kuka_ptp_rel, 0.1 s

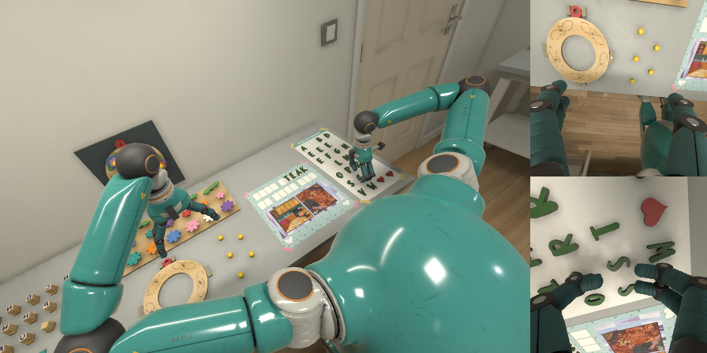R joints 97 98 -65 137 -83 81 83, 371 -279 21, 0 0 -100, -95 32 0, 36, tips 0 -27 129, 12 26 131, -12 26 131. L joints 106 101 -37 115 -60 115 -39, 385 339 235, 0 -1 -100, 0 -100 1, 126, tips 0 75 145, 12 -74 147, -12 -74 147. Torso joints 343. Base. Camera -43 298 717, 66 -30 -69, -55 -82 -17

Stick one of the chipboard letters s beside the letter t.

R: GRIP(36.1)
